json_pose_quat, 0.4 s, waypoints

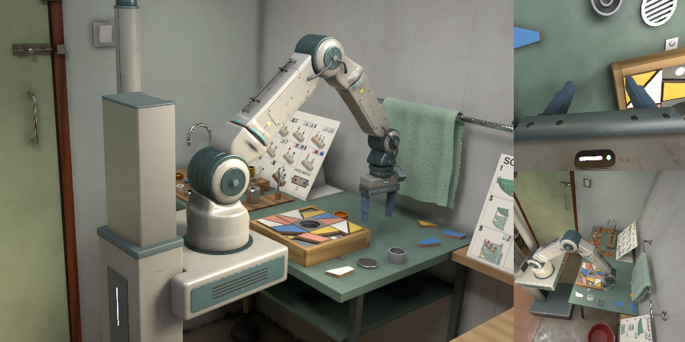R 598 -57 91, 0 0 -100, -98 20 0, 79. Base. Camera -771 -1030 717, 65 70 -29, 74 -67 3
{"arm": {"position": [0.598, -0.057, 0.091], "rotation": [0.002, 0.631, -0.776, 0.001], "gripper": 0.079}, "base": [0.000, 0.000, 0.000]}

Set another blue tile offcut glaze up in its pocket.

{"arm": {"position": [0.710, -0.151, 0.049], "rotation": [-0.001, 0.533, -0.846, 0.002]}}
